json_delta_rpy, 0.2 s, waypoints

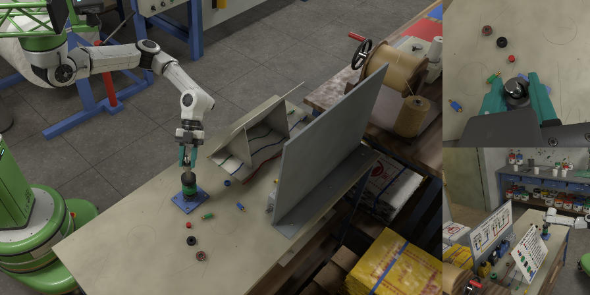R 749 -208 207, -17 -67 -73, -97 24 0, 31. Base. Camera 792 -1134 1231, 6 70 -72, 100 -8 0

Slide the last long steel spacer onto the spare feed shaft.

{"arm": {"position": {"x": 0.3, "y": -0.1, "z": -0.8}, "grip": 0.00}, "base": {"forward": -0.1, "left": -0.3, "turn_left": 0.0}}
